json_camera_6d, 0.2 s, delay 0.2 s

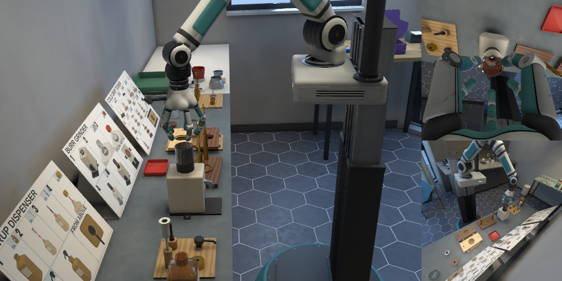R -89 -27 1413, 5 90 43, 74 -32 60, 70, tips 0 -44 146, 40 -13 146, 25 34 146, -25 34 146, -40 -13 146. Base. Camera 864, -4 -90 -43
{"arm": {"position": [-0.089, -0.027, 1.413], "rotation": [-0.676, -0.289, 0.678, 0.736, -0.321, 0.596], "gripper": 0.070, "thumb": [0.000, -0.044, 0.146], "index": [0.040, -0.013, 0.146], "middle": [0.025, 0.034, 0.146], "ring": [-0.025, 0.034, 0.146], "little": [-0.040, -0.013, 0.146]}, "base": [0.000, 0.000, 0.000]}

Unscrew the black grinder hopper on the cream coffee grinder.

{"arm": {"position": [-0.088, 0.017, 1.435], "rotation": [-0.669, -0.292, 0.683, 0.742, -0.320, 0.590], "gripper": 0.071, "thumb": [0.000, -0.043, 0.146], "index": [0.041, -0.014, 0.146], "middle": [0.026, 0.035, 0.146], "ring": [-0.026, 0.036, 0.146], "little": [-0.041, -0.013, 0.146]}, "base": [0.000, 0.000, 0.000]}
